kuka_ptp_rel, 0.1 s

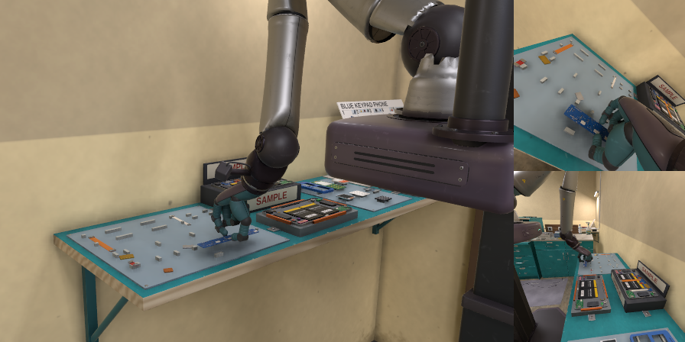R joints 3 63 19 127 25 -50 -20, 423 92 17, 0 0 -100, 100 -4 0, 10, tips 18 29 107, 18 64 108, 6 44 65, -10 41 58, -21 40 53. Torso joints 827. Base. Camera -255 677 355, 70 -68 -21, -69 -72 3

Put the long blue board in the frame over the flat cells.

GRIP(0.0)
SET_middle({middle_x 0.0, middle_y 1.0, middle_z -0.7})
SET_little({little_x -0.4, little_y 0.9, little_z -0.1})
